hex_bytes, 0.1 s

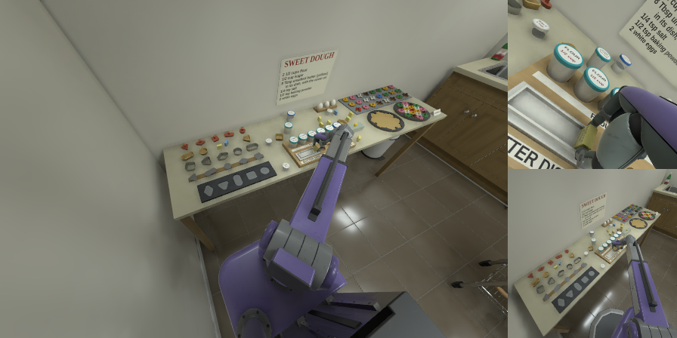R 380 753 726, 0 100 0, -38 0 92, 11, tips 15 23 122, 15 65 123, 7 32 73, -8 29 67, -17 31 58. Base. Camera 811, 0 80 60, 100 0 0

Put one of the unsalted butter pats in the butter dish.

800800800800800800DEF8017EC80080080D8008008008008008008007F37FD7F2800800800
